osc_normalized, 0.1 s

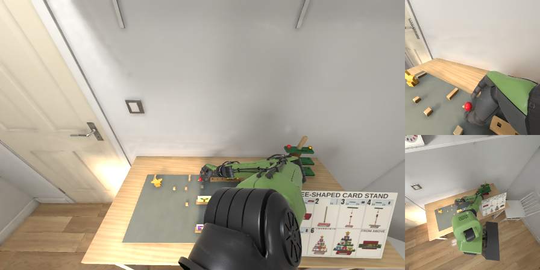R 336 -500 35, 41 45 -79, 72 -69 -3, 20, tips 15 23 124, 15 71 125, 6 44 74, -10 40 66. Base. Head -60 39. Camera 92 -75 766, 39 -68 -63, -87 -50 0

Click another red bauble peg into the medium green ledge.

[0.010, 0.011, -0.018, -0.002, -0.012, -0.017, 0.60, 0.000, 0.000, 0.000, 0.000, 0.000, 0.000, 0.000, 0.000, 0.000, 0.000, 0.000, 0.000, 0.000, 0.000, 0.000, 0.000, 0.000]
